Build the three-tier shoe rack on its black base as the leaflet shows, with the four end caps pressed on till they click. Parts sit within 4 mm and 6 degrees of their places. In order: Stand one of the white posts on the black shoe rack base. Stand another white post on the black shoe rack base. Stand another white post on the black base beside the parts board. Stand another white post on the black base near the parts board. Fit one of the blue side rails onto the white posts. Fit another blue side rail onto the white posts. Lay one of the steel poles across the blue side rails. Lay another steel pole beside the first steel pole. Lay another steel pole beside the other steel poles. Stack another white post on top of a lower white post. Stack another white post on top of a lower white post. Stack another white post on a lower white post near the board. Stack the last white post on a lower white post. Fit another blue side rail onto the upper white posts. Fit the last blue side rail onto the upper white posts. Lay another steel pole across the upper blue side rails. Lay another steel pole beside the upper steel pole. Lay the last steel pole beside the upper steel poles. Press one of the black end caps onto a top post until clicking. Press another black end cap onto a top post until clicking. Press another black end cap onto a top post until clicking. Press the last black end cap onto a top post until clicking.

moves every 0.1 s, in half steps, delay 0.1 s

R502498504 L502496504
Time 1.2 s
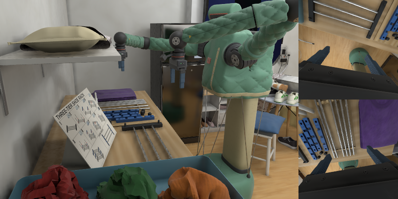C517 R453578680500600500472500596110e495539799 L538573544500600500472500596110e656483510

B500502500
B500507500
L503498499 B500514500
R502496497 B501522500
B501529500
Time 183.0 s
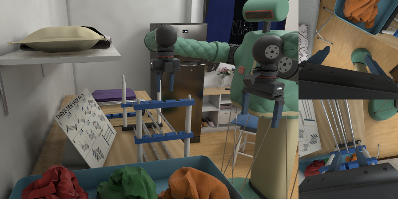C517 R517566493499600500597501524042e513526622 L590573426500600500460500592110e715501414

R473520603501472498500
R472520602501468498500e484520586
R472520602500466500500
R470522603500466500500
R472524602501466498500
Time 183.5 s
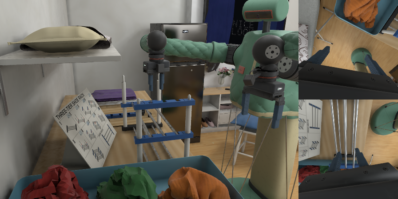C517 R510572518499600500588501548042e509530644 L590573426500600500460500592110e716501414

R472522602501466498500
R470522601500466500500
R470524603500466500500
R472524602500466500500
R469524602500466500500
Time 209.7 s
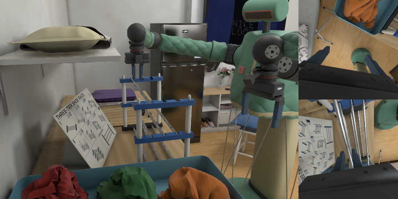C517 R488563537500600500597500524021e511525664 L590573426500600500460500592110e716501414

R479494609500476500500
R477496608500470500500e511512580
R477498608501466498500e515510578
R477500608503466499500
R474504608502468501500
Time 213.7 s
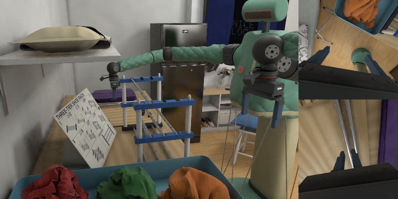C517 R440628668500600500478500597021e542557741 L590573426500600500460500592110e716502414

R501520498
R504534498
R504542498
R503540499
R502534501
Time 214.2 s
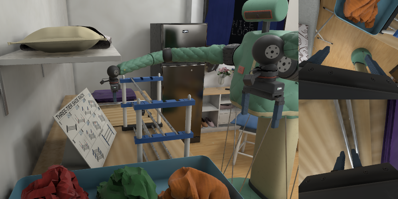C517 R440635668500600500478500597021e542559740 L590573426500600500460500592110e716502413

R502528501
R500520500499500502500
R502508501
hold
hold
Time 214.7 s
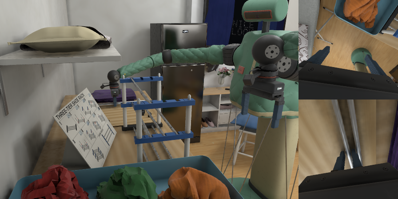C517 R440642668500600500477500597021e542562740 L590573426500600500460500592110e716502414

R502498501500500500479
hold
hold
hold
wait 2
R502486501
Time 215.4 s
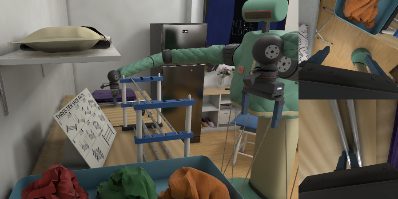C517 R440642668500600500477500597011e542562740 L590573426500600500460500592110e716502413

R503472499
R507450493
R512432482
R524418465e493470495
R533410452
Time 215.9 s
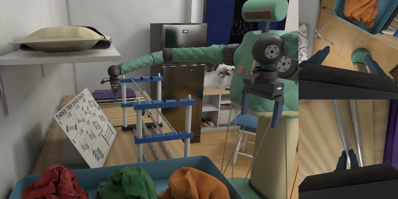C517 R442631665499600500478500597011e542559741 L590572426500600500460500592110e716502414

R538410444
R541414441
R543416437
R544420436
R541422436
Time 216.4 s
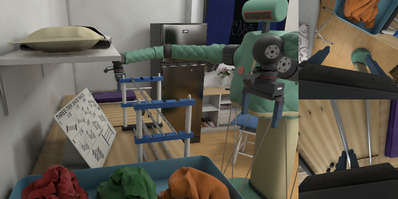C517 R452608649499600500478500597011e541551740 L590573426500600500460500592110e716502414

R544422436500504500500
R543422437500518500500e475474469
R543424437498528499500e477470470
R544424436498534499500
R544424436498536499500
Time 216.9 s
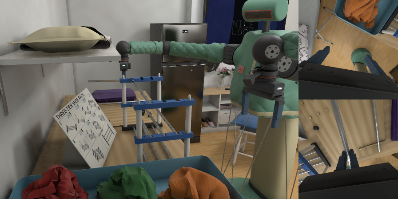C517 R464586629499600500497500600011e536543733 L590573426500600500460500592110e716502413

R542424435500536500500
R542426435500536500500
R545426431498536499500
R546432430498538499500e472464449
R545438424500538500500
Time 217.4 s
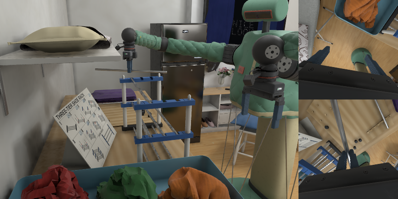C517 R476566610500600500531500595011e529534723 L590573426500600500460500592110e716502414

R545448417500536500500
R542464407498536499500
R538480405498536499500
R535492403500538500500e466482416
R536498401500538500500e467480410
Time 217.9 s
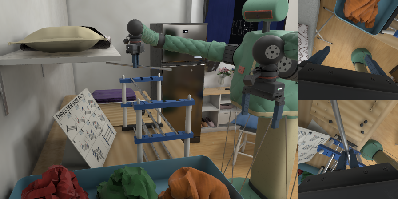C517 R485559587500600500559500581011e522529708 L590573426500600500460500592110e716502413

R536502401499536502500
R536506398497536501500
R536506398497538501500
R533508402500536500500
R532508403500536500500e481490400
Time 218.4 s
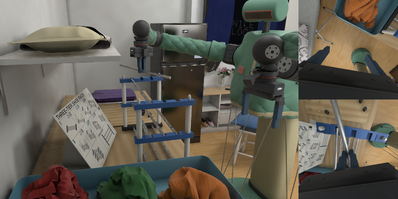C517 R495561556500600500585500553011e513524680 L590573426500600500460500592110e716501414

R533508399498536499500e485490395
R533506402497536501500
R535510403499534502500
R530510414499522502500
R525508428499510502500
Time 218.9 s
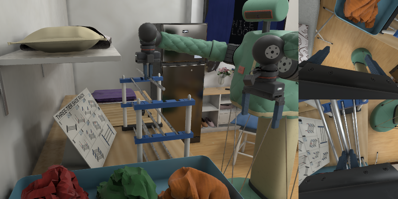C517 R502564531500600500597500526011e511521659 L590573426500600500460500592110e716501414

R517506451
R511502474498502499500
R507500490
hold
hold
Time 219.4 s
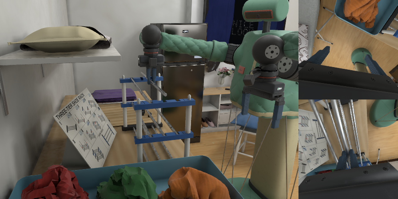C517 R506566521500600500597500523011e511522647 L590573426500600500460500592110e716501414

hold
R502496501
hold
hold
R501496506
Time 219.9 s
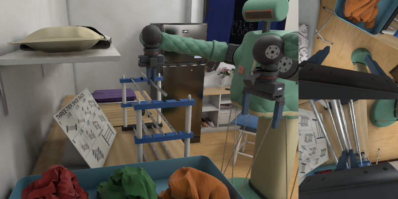C517 R506566520500600500597500523011e511522647 L590573426500600500460500592110e716501414

hold
hold
hold
R502506501497500501500
R500514500
R502522501497500501500
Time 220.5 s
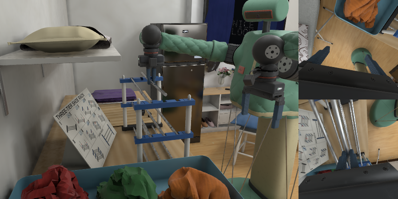C517 R506566521500600499597500523011e511522648 L590573426500600500460500592110e716501414

R501522503
R499516509
R498508513
R500506510503500499500
R501506506506500502500
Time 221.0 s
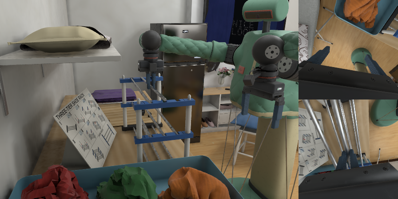C517 R505572521500600498597501523011e510526649 L590573426500600500460500592110e716501414

R503504499
R503504499
R502504501
R501504503
R502502504
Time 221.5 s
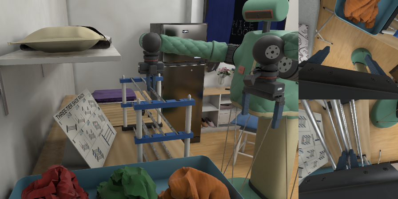C517 R505574521499600501597501523011e510526648 L590573426500600500460500592110e716501414

R502500504503500499500
hold
hold
R501500503500500500510
hold
